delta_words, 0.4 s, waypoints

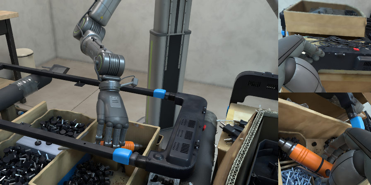R -73 486 593, -25 96 -9, 41 2 -91, 37, tips 16 28 148, 24 83 150, 5 84 149, -15 84 145, -33 80 130. L 685 288 748, -65 76 -1, 10 10 99, 114, tips 18 13 147, 25 -124 148, 5 -124 149, -15 -125 145, -33 -123 122. Camera 596, 2 46 89, 100 -4 0

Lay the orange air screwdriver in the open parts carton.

R right 1 up 2 tipaway 0 close 15t504525493i500486496m501491497r500496499l500500500 L right 0
